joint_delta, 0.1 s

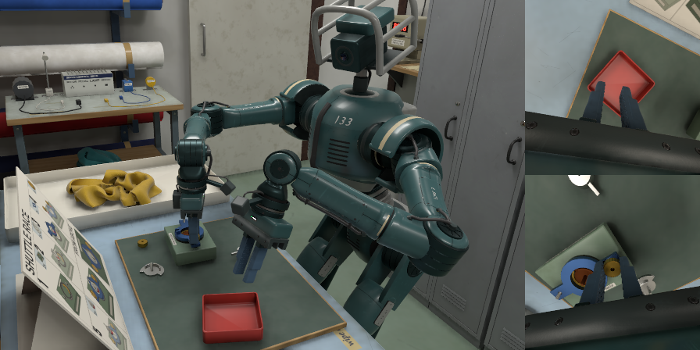R joints 89 6 -87 72 -92 92 -89, 503 22 80, -1 1 -100, 43 90 1, 22. L joints 71 57 -54 108 -112 98 51, 508 296 148, 37 5 -93, 15 -99 1, 22. Torso joints 327. Base. Camera 847 957 659, -45 -80 -39, -88 48 3

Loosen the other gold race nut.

R502500497498501497223492 L500499500499500500500500
